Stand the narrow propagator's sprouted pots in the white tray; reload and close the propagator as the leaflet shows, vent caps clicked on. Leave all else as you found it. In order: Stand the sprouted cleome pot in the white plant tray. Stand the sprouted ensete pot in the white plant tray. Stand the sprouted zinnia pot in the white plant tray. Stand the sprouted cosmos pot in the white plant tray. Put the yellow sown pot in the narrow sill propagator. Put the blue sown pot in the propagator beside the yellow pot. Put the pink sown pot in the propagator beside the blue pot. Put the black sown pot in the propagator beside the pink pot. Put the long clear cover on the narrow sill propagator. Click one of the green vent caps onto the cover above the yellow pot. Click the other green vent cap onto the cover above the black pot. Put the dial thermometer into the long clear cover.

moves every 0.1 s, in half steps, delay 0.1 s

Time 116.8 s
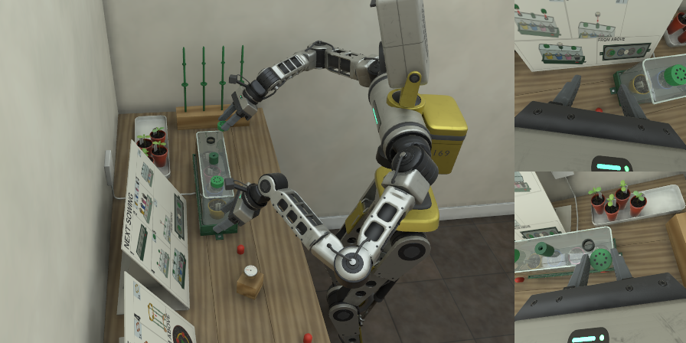C541 R489761599434573484476500597038e571727665 L492773503437577513521500598068e573745443

R503502475
hold
R500500500
hold
R496500498
R479504494
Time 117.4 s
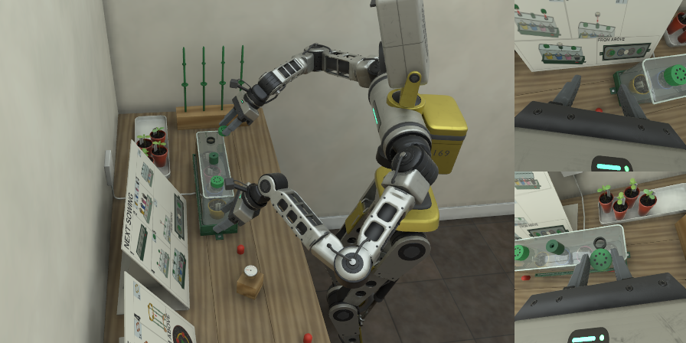C541 R489762595434573482474500597038e568729662 L492773503437577513521500598068e573745443

R463506490e475496479
R456508487
R458510489
R473514493
R488516497
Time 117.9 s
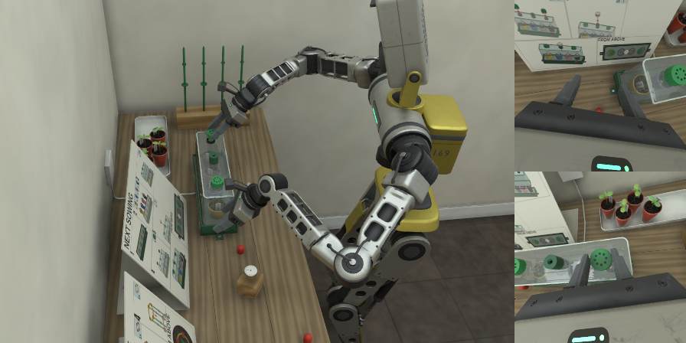C541 R479764592434573482474500597038e562729657 L492773503437577513521500598068e573745443

R496520498
R500518500
R500512500
hold
hold
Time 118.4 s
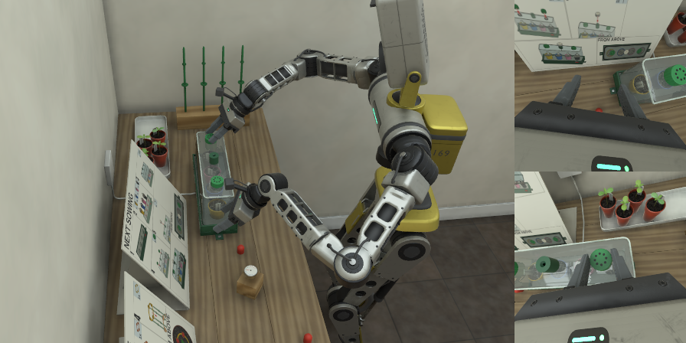C541 R479768592434573482474500597038e562731656 L492773503437577513521500598068e573745443

hold
R500506500
R500512500
R502516500
R500522500
R500524500
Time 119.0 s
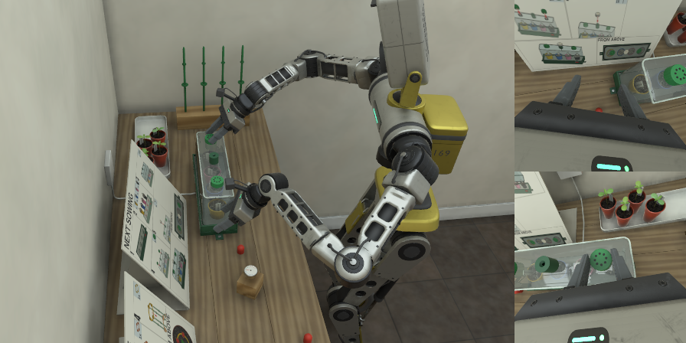C541 R479769592433572482474500597038e562732656 L492772503437577513521500598068e573745443

R500526500
R500526500502500496500
R500524500
R500516500
R502506500
R500498500
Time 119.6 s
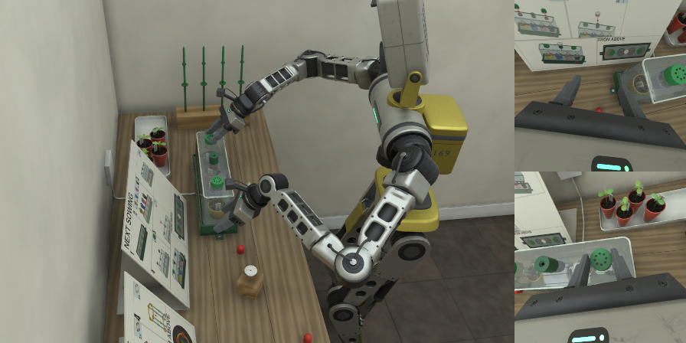C541 R479769592433572482474500597038e562732656 L492773503437577513521500598068e573745443

R500492500
R500490500
hold
hold
hold
R500504498
